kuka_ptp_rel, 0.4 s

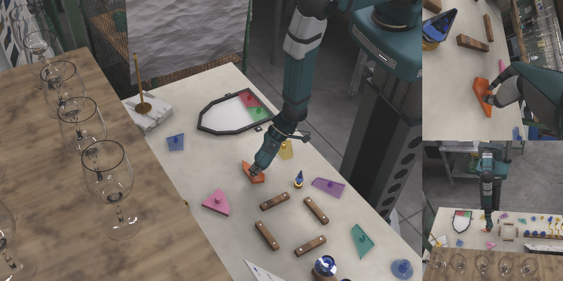R joints -12 72 111 -46 -35, 531 96 29, 25 -30 -92, 77 64 0, 7, tips 15 30 125, 16 60 126, 6 44 67. Torso joints 892. Camera 989 911 1151, -24 -64 -73, -93 37 -1

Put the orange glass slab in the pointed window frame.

GRIP(18.3)
SET_thumb({thumb_x -0.2, thumb_y -5.8, thumb_z 0.1})
SET_index({index_x -1.0, index_y 11.3, index_z -0.1})
SET_middle({middle_x 0.0, middle_y -1.0, middle_z 3.9})
